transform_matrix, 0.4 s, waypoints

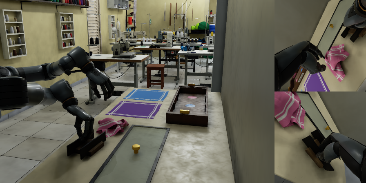R 514 9 40, -8 -29 -95, 96 -26 0, 0, tips 17 38 123, 24 55 125, 6 53 124, -13 50 122. L 573 209 159, 16 25 -95, -83 56 1, 28, tips 17 -25 124, 26 -69 125, 6 -69 125, -15 -69 121. Base. Camera 734 -986 501, 0 97 -26, 100 -1 -1
right matrix: 0.253 0.965 -0.075 0.514 0.921 -0.263 -0.288 0.009 -0.297 0.004 -0.955 0.040; gripper: 0.000; thumb: 0.017 0.038 0.123; index: 0.024 0.055 0.125; middle: 0.006 0.053 0.124; ring: -0.013 0.050 0.122
left matrix: -0.531 -0.832 0.162 0.573 -0.792 0.555 0.254 0.209 -0.301 0.007 -0.953 0.159; gripper: 0.028; thumb: 0.017 -0.025 0.124; index: 0.026 -0.069 0.125; middle: 0.006 -0.069 0.125; ring: -0.015 -0.069 0.121
base: 0.000 0.000 0.000

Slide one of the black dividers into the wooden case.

right matrix: 0.253 0.965 -0.075 0.513 0.921 -0.264 -0.287 0.009 -0.297 0.004 -0.955 0.051; thumb: 0.022 0.073 0.105; index: 0.022 0.031 0.113; middle: 0.006 0.045 0.119; ring: -0.012 0.042 0.118
left index: 0.025 -0.069 0.124
